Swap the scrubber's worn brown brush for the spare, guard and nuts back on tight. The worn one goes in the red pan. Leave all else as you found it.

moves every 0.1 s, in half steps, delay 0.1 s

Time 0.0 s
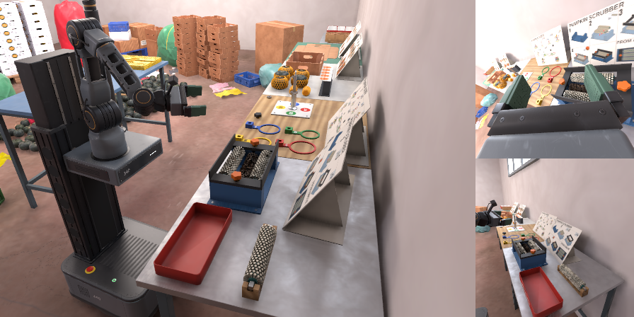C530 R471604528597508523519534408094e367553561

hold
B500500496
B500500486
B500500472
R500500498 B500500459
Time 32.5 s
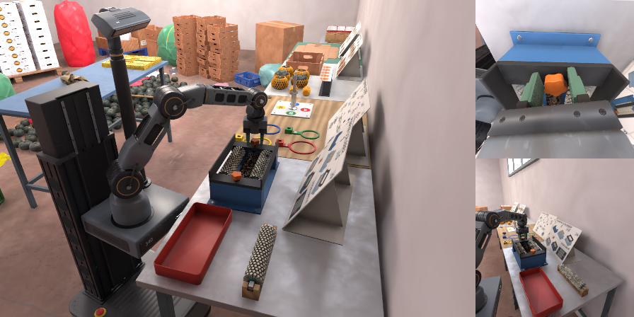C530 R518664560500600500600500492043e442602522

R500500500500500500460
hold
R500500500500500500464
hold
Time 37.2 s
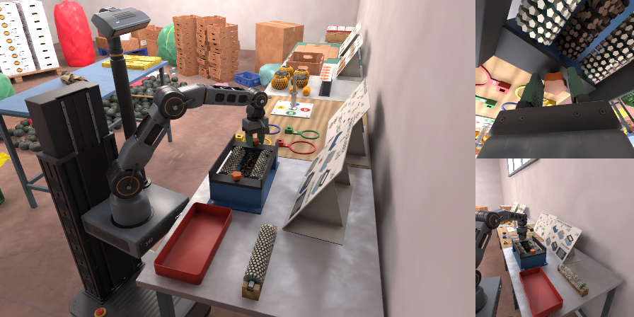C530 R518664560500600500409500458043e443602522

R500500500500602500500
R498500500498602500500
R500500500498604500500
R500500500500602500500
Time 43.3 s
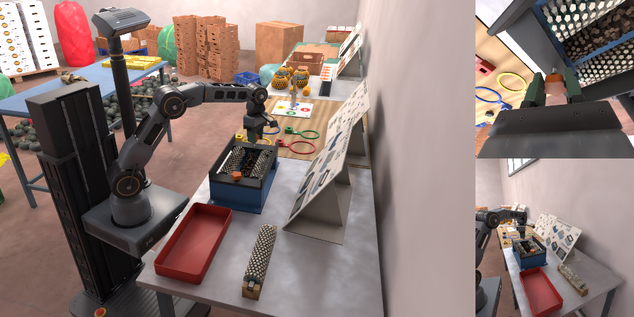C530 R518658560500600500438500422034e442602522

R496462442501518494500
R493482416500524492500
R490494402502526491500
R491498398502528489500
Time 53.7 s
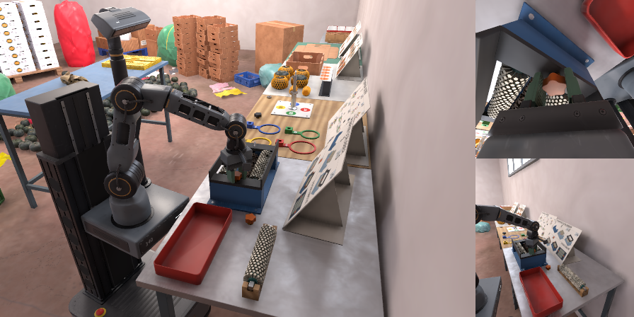C530 R499664496501600499418500442034e418588499

R496498503500398502510
R496498503500436502509
R496500503500476502500
hold
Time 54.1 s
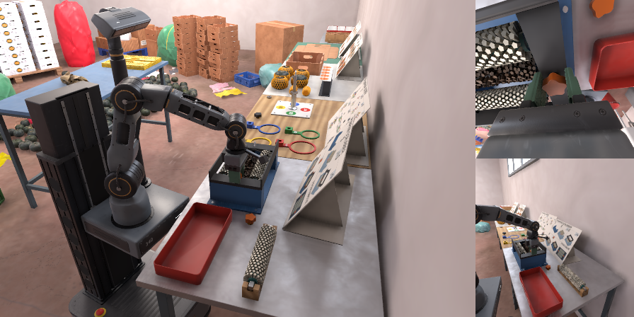C530 R499664496500600500472500404039e417588499

R502500500500506500500
R500498500500544500500
R500500500500586500500
R500500500500604500500
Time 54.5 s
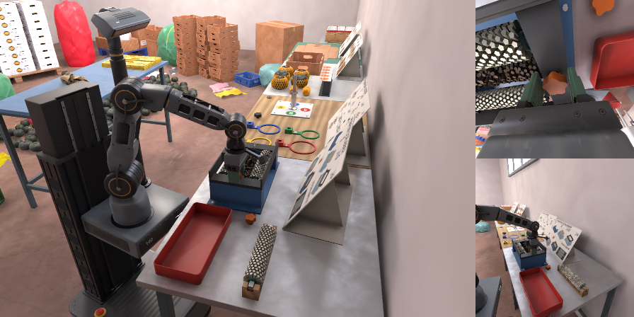C530 R499664497500600500461500408043e418588499

R500500500500608500500
R500500500500606500500
R500500500500608500500
R500500500500608500500
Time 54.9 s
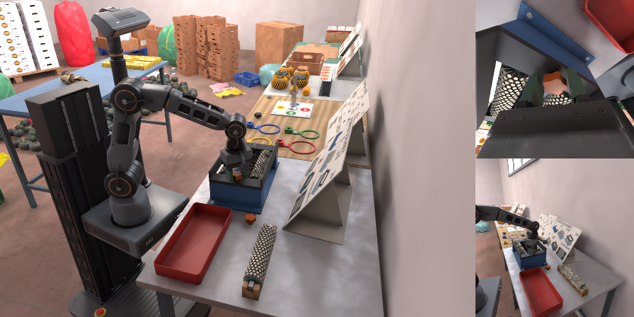C530 R499664497500600500407500463043e418588499

R500500500500606500500
R500500500500606500500
R500500500500606500500
R500500500500608502500
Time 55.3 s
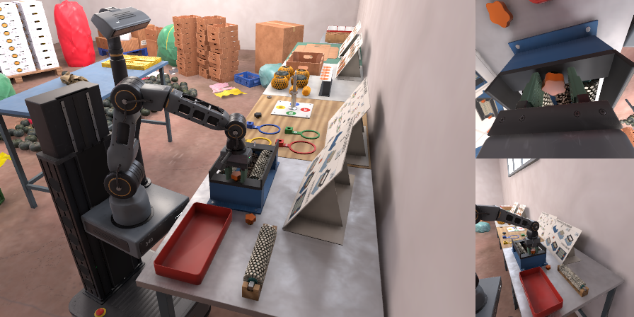C530 R499664497500600500409500542043e417588499

R500500500500608502500
R500500498498608500500
R500500498498606500500
R500500500500608500500
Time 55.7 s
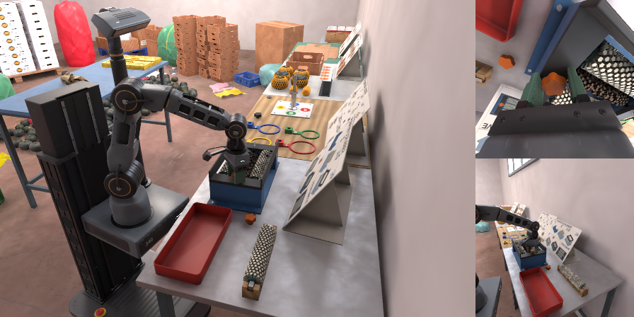C530 R499664497500600500467500595043e418588499

R500500500500606500500
R500498500500608500500
R500498500500608500500
R500500500500606500500
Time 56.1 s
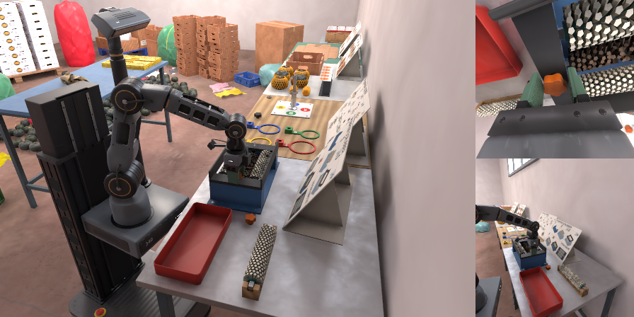C530 R499664497500600500546500589043e418588499

R500500500498608500500
R500500500498608500500
R500500500500606500500
R500500500500606500500
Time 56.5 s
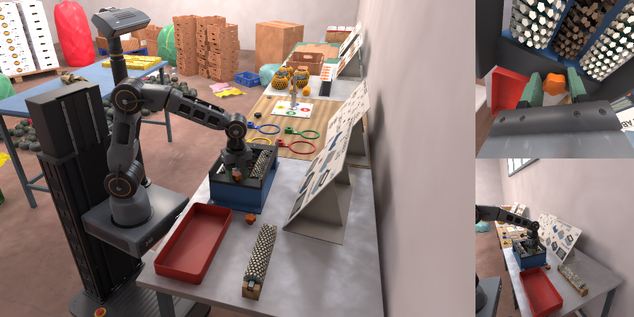C530 R499664497500600500596500528043e418588499

R500500500500608500500
R500500500500606500500
R500500500500608500500
R500500500498608500500
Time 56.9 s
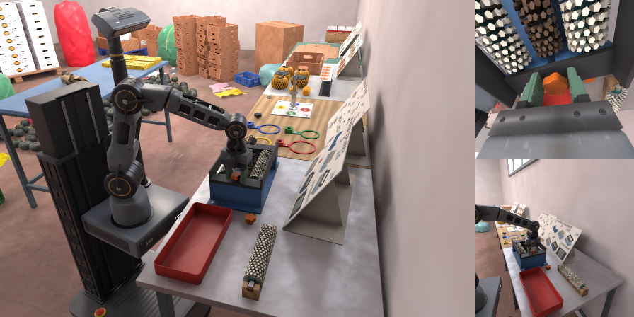C530 R499664497500600500587500450043e418588499

R500500500498600500500
R500500500500562500500
R500500500500522500500
hold
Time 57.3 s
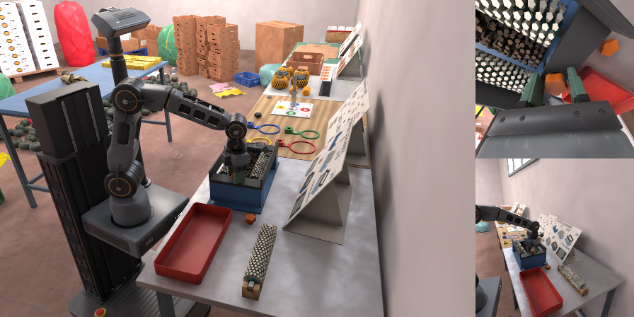C530 R499664497500600500537500407043e418588499

R500500500500498500460
R500500500500498500460
R500500500500500500460
R500500500500500500462
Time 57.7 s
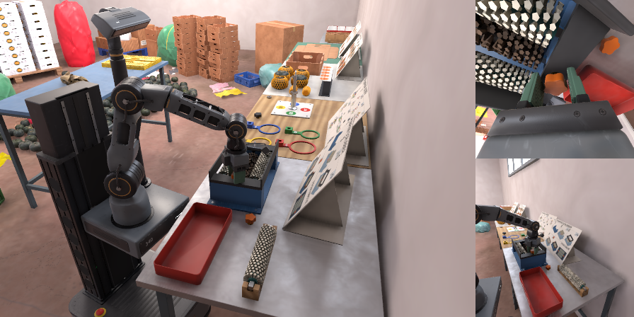C530 R499664497500600500536500407038e418588499

hold
hold
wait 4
R498500502500454500500
R498500502500410500500
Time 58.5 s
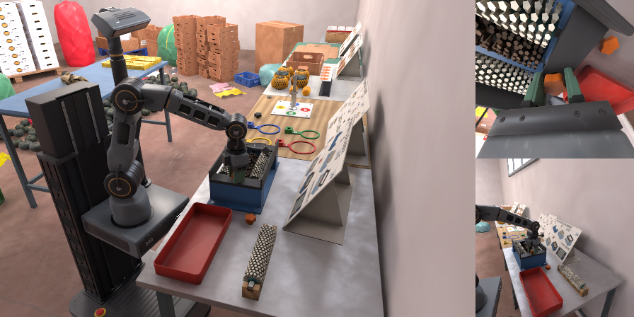C530 R499664496500600500536500407034e418588499

R498500502502394500500
R498500502502392500500
R498500502502392500500
R498500502502390500500
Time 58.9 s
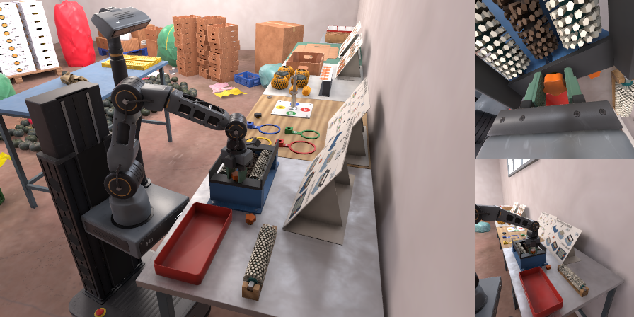C530 R499664496500600500589500454034e418588499

R498500502502390500500
R498500502502392500500
R498500502502392502500
R498500502502390502500
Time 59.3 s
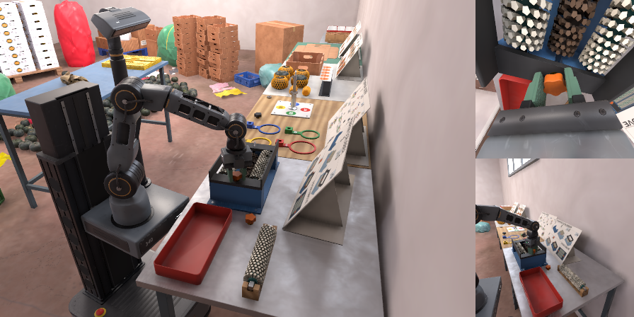C530 R499664496500600499595500532034e418588499

R498500502502392502500
R498500502502392502500
R498500502502390502500
R498500502502392502500
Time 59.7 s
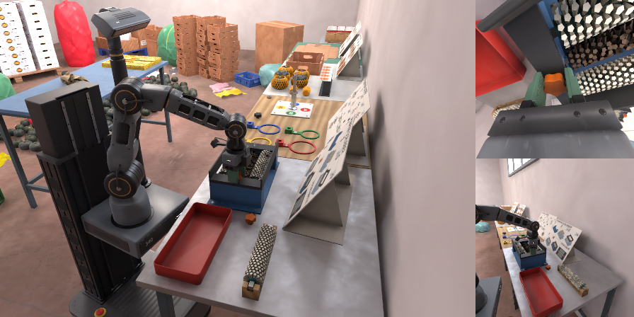C530 R499664496500600500542500591034e418588499

R498500502502390502500
R498500502502390502500
R498500502502390502500
R498500502502392502500
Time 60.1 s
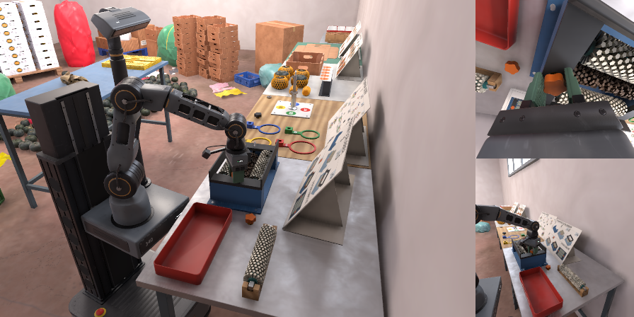C530 R499664496500600500463501593034e417588499

R498500502500392502500
R498500502500392502500
R498500502500390502500
R498500502500390502500
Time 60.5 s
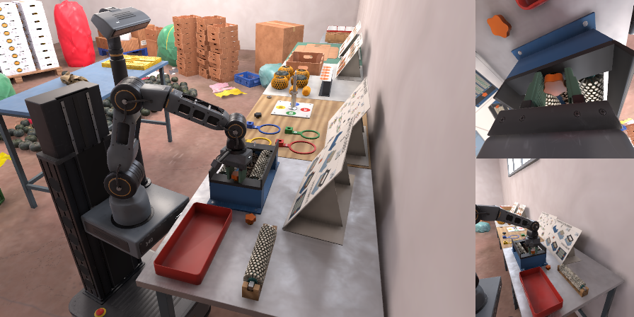C530 R499664496501600500408501539034e417588499

R498500502500390502500
R498500502500390502500
R498500502500390502500
R498500502500390502500
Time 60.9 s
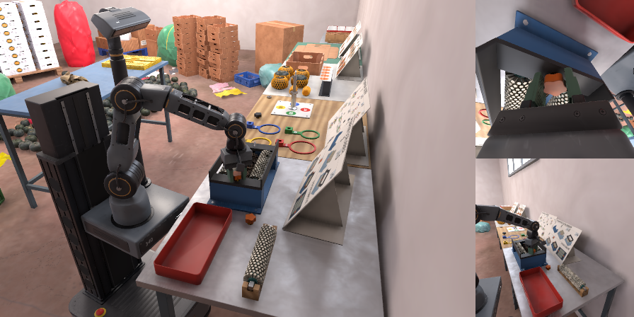C530 R499664496501600500408501460034e417588499

R498500502500392502500
R498500502500400502510
R498500502500436502509
hold
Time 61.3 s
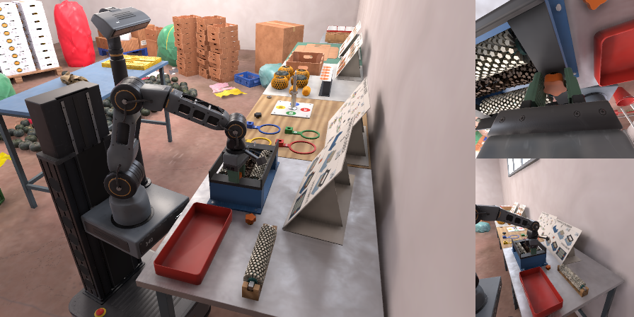C530 R499664496501600500464500407034e417588499

hold
hold
hold
R500500500500506500500
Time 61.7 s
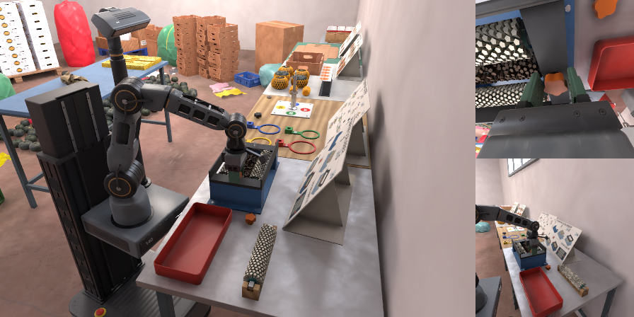C530 R499664497500600500474500403043e418588499

R500500500500544500500
R500500500500584500500
R500498500500604500500
R500500500498608500500
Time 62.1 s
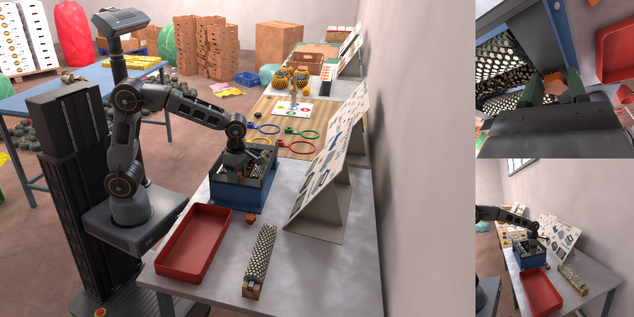C530 R499664497500600500445500417043e418588499

R500500500498608500500
R500500500500606500500
R500500500500606500500
R500500498500606500500
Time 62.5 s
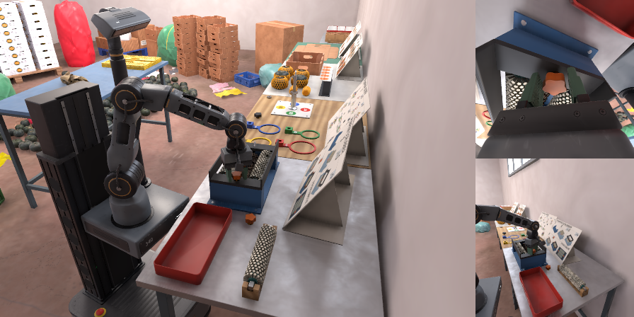C530 R499664497500600500401500483043e418588499

R500500500500606500500
R500500500500608500500
R500500500500608500500
R500500500500608500500
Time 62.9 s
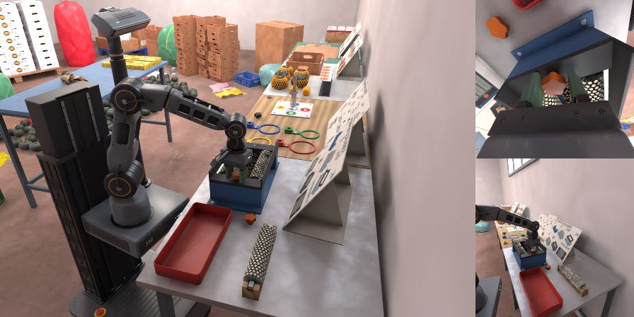C530 R499664497500600500419500559043e418588499

R500500500500608500500
R500500500498608500500
R500500500500606502500
R500500500500606500500
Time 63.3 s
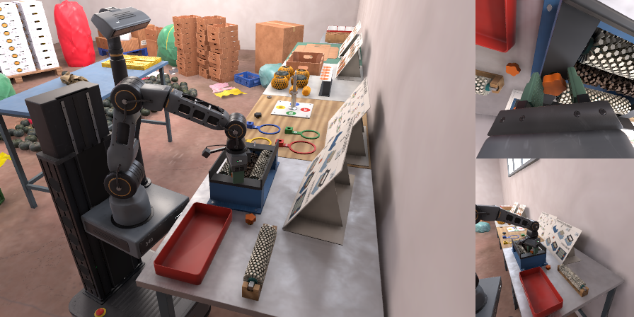C530 R499664497500600500488500599043e418588499

R500500500500606500500
R498498500500608500500
R500498500500608500500
R500500500500606500500
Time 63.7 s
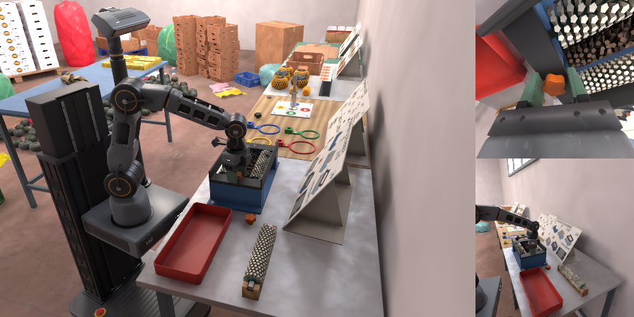C530 R499664497500600500563500578043e417588499

R500500500500608500500
R500500498498606500500
R500500500498606500500
R500500500500608500500
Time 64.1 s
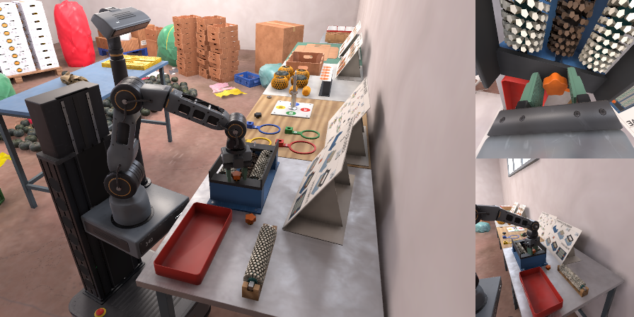C530 R499664497500600500600500509043e417588499

R500500500500608500500
R500500500500608500500
R500500500500606500500
R500500500500600500500
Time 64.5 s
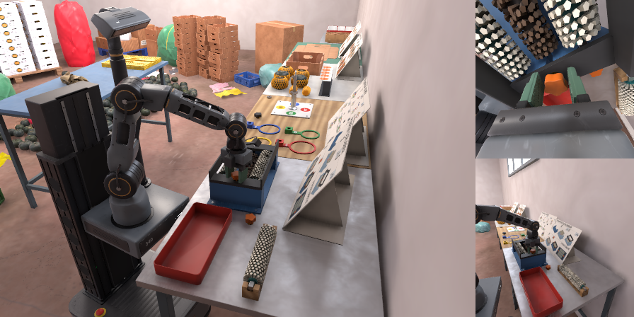C530 R499664497500600500575500434043e418588499

R500500500500562500500
hold
hold
R500500500498500500460
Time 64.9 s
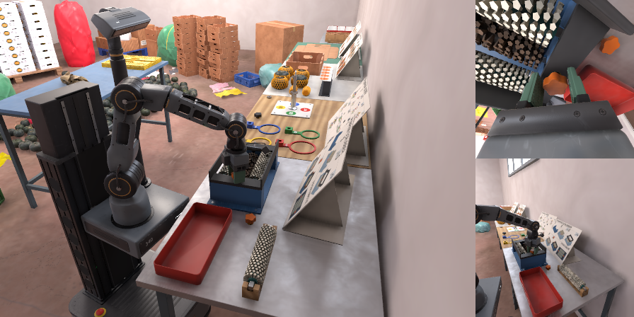C530 R499664497500600500536500407043e418588499

R500500500498500500460
R500500500500500500460
R500500500500500500460
hold
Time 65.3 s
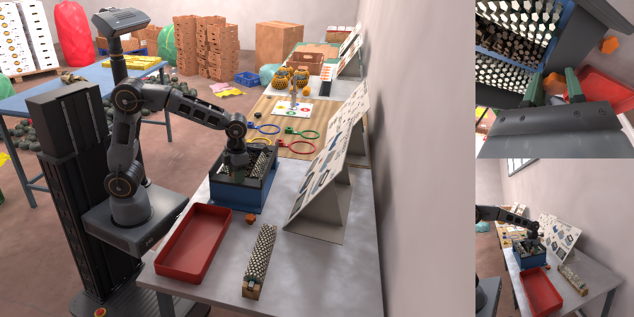C530 R499664496500600500535500406035e418588499

hold
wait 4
R498500502502454500500
R498500502502410500500
R498500502502394500500
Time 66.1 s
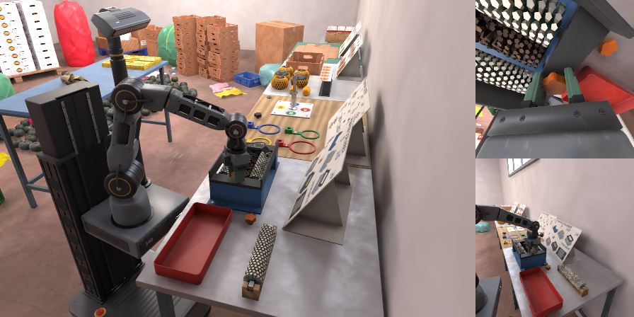C530 R499664496500600500548500412034e418588499

R498500502502392500500
R498500502502390500500
R498500502502392502500
R498500502502390502500
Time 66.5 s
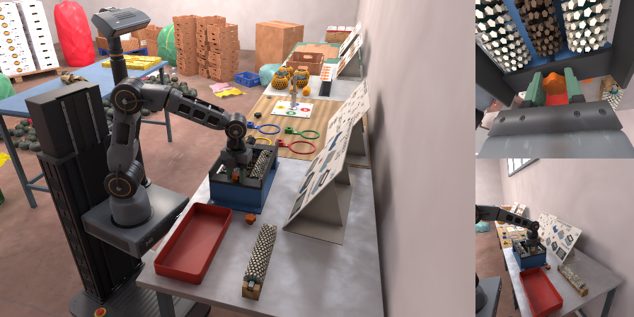C530 R499664496500600499596499472034e418588499

R498500502502392502500
R498500502500392502500
R498500502500390502500
R498500502500390502500
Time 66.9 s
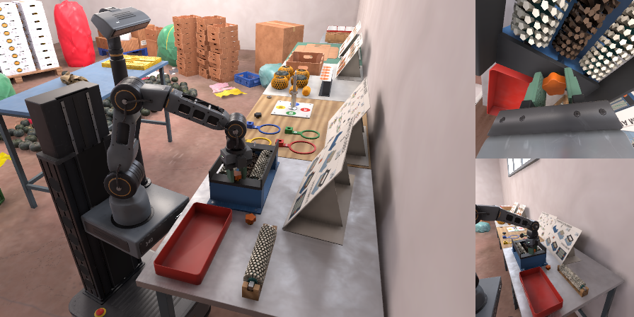C530 R499664496501600500587500550034e417588499

R498500502500390502500
R498500502500392502500
R498500502500392502500
R498500502500390502500
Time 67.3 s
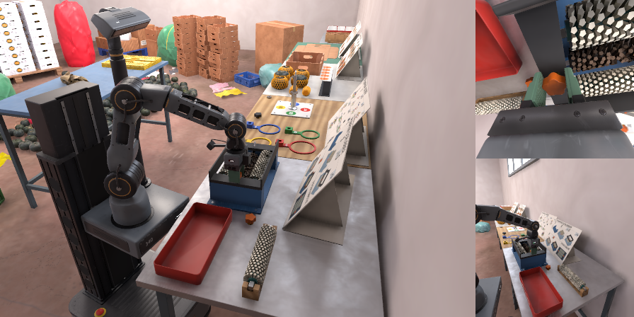C530 R499664496501600500524500597034e417588499

R498500502500392502500
R498500502500390502500
R498500502500392502500
R498500502500392502500
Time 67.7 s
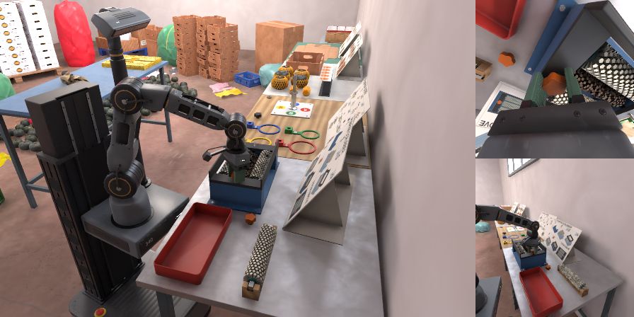C530 R499664496501600500446500584034e417588499

R498500502500390502500
R498500502500390502500
R498500502500390502500
R498500502500392502500
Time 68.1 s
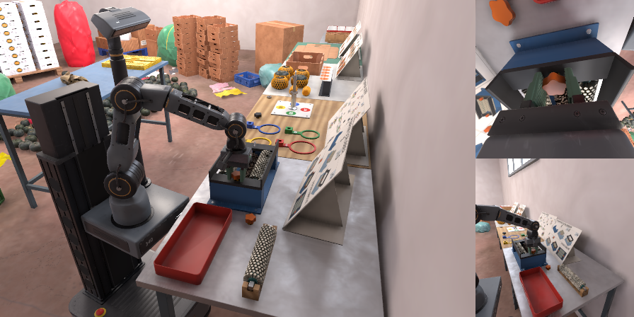C530 R499664496501600500402501519034e417588499

R498500502500392502500
R498500502500392502500
R498500502500390502500
R498500502500390502500
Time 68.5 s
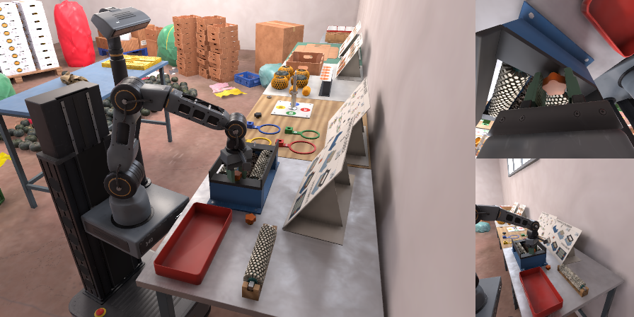C530 R499664496500600500418500443034e417588499

R498500502500400502510
R498500502500436500509
R498500502500474500500
hold
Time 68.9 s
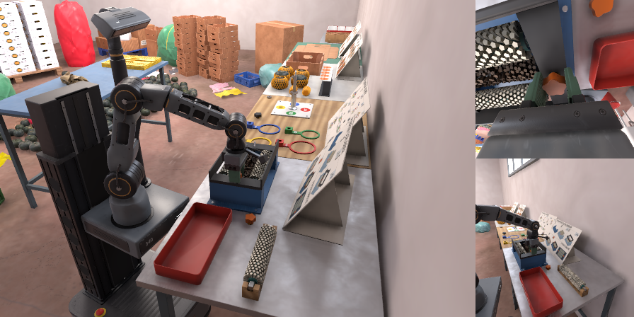C530 R499664496501600500472500404034e417588499

hold
hold
R500500500500508500500
R500500500500546500500
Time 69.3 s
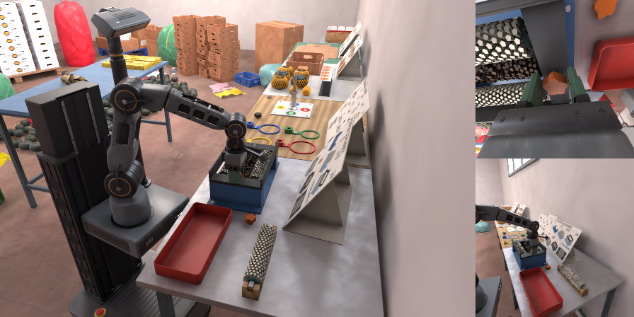C530 R499664497500600500474500403043e417588499

R500500500500584500500
R500500500500602500500
R500500500500606500500
R500500500500608500500
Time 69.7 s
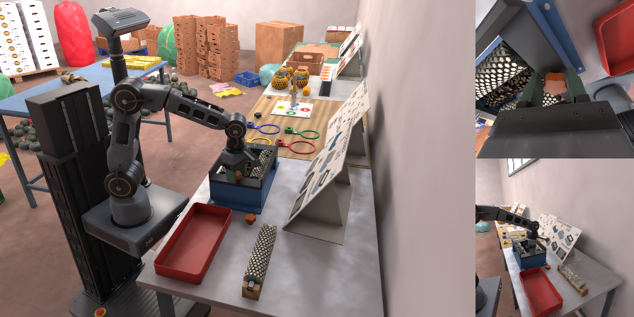C530 R499664497500600500429500430043e417588499

R500500500500608500500
R500500500500608500500
R500498500500606502500
R500498500500606502500
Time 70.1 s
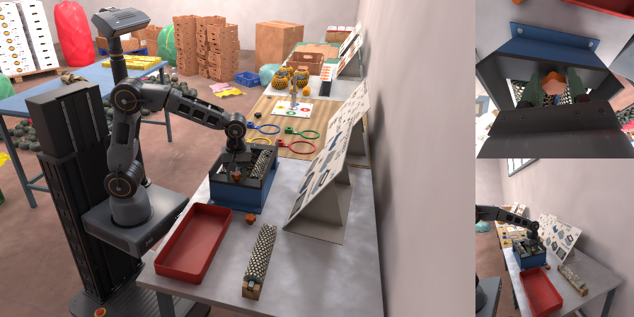C530 R499664497501600500400501503043e417588499

R500500498498608500500
R500502498498608500500
R500500500500606500500
R500500500500608500500
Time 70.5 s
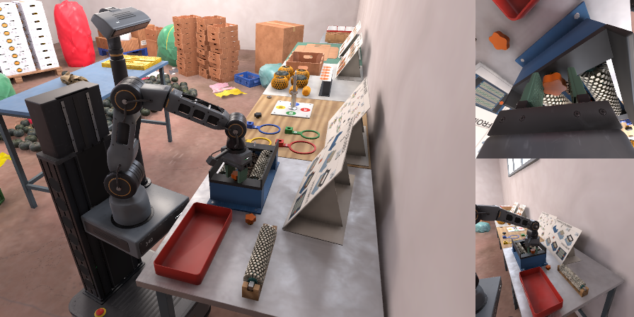C530 R499664497500600500433500574043e417588499

R500500500500608500500
R500500500500608500500
R500500500500608500500
R500500500498606500500
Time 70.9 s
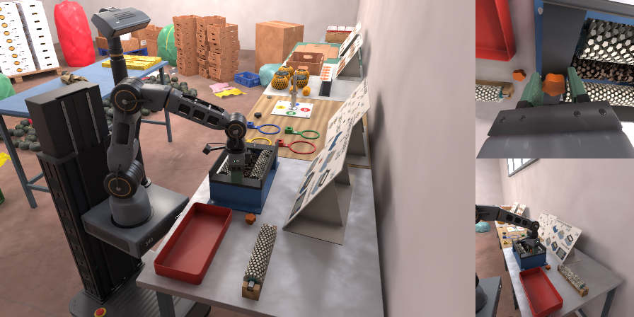C530 R499664497500600500508500600043e417588499

R500500500498606500500
R500500500500608500500
R500500500500606500500
R500500500500606500500
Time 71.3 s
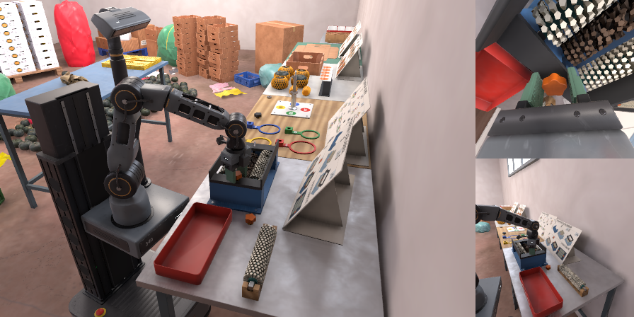C530 R499664497500600500577500564043e418588499

R500500500500608500500
R500498500500608500500
R500498500500606500500
R500500500498606500500
